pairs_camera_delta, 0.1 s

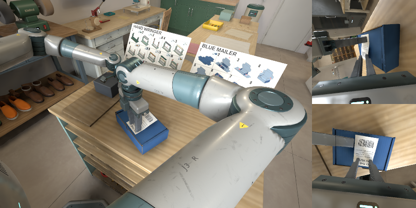R -87 88 628, -5 71 70, 61 58 -54, 37. L -67 11 672, 53 82 -20, -32 41 85, 12. Base. Camera 576, 6 -72 -69

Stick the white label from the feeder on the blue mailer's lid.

R: position x=-1 y=+9 z=+7 rotation rx=-0.4 ry=-0.6 rz=+0.5 grip=+1 | L: position x=-4 y=+30 z=-27 rotation rx=-0.1 ry=+0.0 rz=+0.0 | base forward=+0 left=+0 turn_left=+0.0
